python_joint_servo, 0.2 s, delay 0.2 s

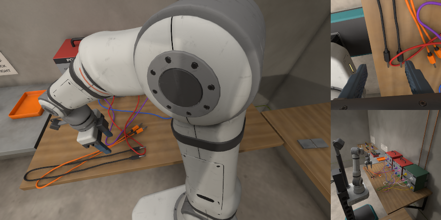R joints -49 7 118 -9 66 149, 328 256 154, -2 -24 -97, 100 -9 1, 58. Torso joints 442. Base. Head -15 47. Camera 1 130 624, 66 -17 -73, -25 -97 0
arm.servo_j([-0.850, 0.126, 2.063, -0.161, 1.151, 2.593])
arm.gripper.move(0.058)
torso.move(0.442)
base.move(0.000, 0.000, 0.000)
head.move(-0.256, 0.815)

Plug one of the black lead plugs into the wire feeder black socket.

arm.servo_j([-0.854, 0.225, 2.124, -0.224, 1.080, 2.642])
arm.gripper.move(0.028)
